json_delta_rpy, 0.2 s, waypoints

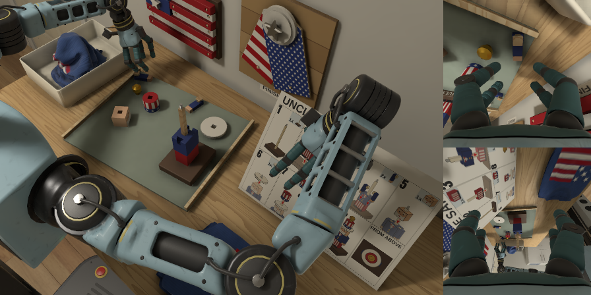R 404 -445 299, 4 38 -93, -100 9 0, 112, tips 19 -66 131, 19 66 131, -19 66 131, -19 -66 131. L 640 182 91, 8 -25 -96, 95 33 0, 50, tips 19 33 131, 19 -33 131, -19 -33 131, -19 32 131. Base. Camera -70 -560 935, 51 32 -80, 53 -85 -1

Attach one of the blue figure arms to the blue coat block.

{"right": {"position": {"x": 0.1, "y": 0.0, "z": -0.1}}, "left": {"position": {"x": 0.0, "y": 0.0, "z": -6.0}, "grip": 0.33, "thumb": {"thumb_x": 0.0, "thumb_y": -4.0, "thumb_z": -1.0}, "index": {"index_x": 0.0, "index_y": 6.0, "index_z": -1.0}, "middle": {"middle_x": 0.0, "middle_y": 6.0, "middle_z": -1.0}, "ring": {"ring_x": 0.0, "ring_y": -6.0, "ring_z": -1.0}}, "base": {"forward": -0.1, "left": 0.3, "turn_left": 0.0}}
